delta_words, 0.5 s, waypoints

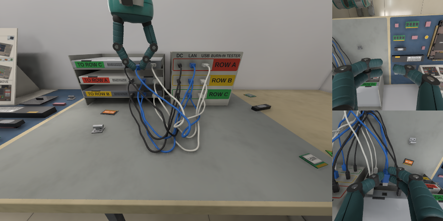R -79 31 317, -6 100 8, -98 -4 -19, 7, tips 0 -16 145, 12 8 146, -12 9 147. L -360 -54 205, 1 100 10, -100 0 10, 19, tips 0 19 129, 12 -18 131, -12 -17 130. Base. Head 0 29. Camera 189, 0 48 88, 100 0 0

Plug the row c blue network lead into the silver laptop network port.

R left 2 away 21 tipnear 1 tipleft 2 close 7t500515495i500491496m500488495 L right 0 open 1t500501500i500500500m500500500 B500500500 E501500
